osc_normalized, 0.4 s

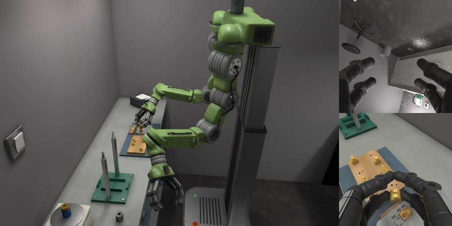R 521 -58 884, 44 65 -62, 82 -57 0, 0, tips 18 -7 146, 18 5 146, -18 14 147, -18 -16 147. L 284 610 957, -30 70 -64, -78 -57 -26, 66, tips 18 41 147, 18 -41 147, -18 -41 147, -18 41 147. Base. Camera 228 1288 1711, 7 -87 -48, -100 -9 1

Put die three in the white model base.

[-0.077, -0.180, -0.011, 0.002, -0.001, -0.679, 0.99, 0.000, 0.000, 0.000, 0.000, 0.000, 0.000, 0.000, 0.000, 0.000, 0.000, 0.000, 0.000, 0.000, 0.000, 0.000, 0.000, 0.000, 0.000, -0.05, 0.000, 0.000, 0.000, 0.000, 0.000, 0.000, 0.000, 0.000, 0.000, 0.000, 0.000, 0.000, 0.000, 0.000, 0.000]
